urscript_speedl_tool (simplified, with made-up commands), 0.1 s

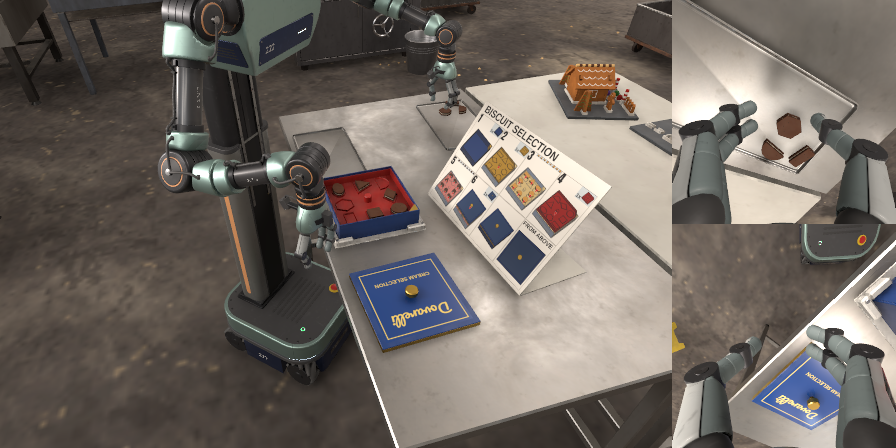R -72 719 740, 0 100 0, 51 0 86, 50, tips 0 -34 145, 12 33 146, -12 33 146. L 350 750 1540, -1 100 0, -60 0 80, 59, tips 0 39 145, 12 -38 147, -12 -38 146. Base. Camera 822, -2 65 76, 100 4 0

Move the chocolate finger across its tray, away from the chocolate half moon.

right: speedl(in_tool([0.000, 0.000, 0.000, 0.00, 0.00, 0.00]), a=5)
right: rq_move(155)
right: set_thumb([0.000, 0.000, 0.000])
right: set_index([0.000, 0.000, 0.000])
right: set_middle([0.000, 0.000, 0.000])
left: speedl(in_tool([-0.147, 0.029, 0.013, -0.02, -0.02, -1.25]), a=5)
left: rq_move(134)
left: set_thumb([0.000, 0.000, 0.000])
left: set_index([0.000, 0.000, 0.000])
left: set_middle([0.000, 0.000, 0.000])
set_base([0.000, 0.000, 0.00])
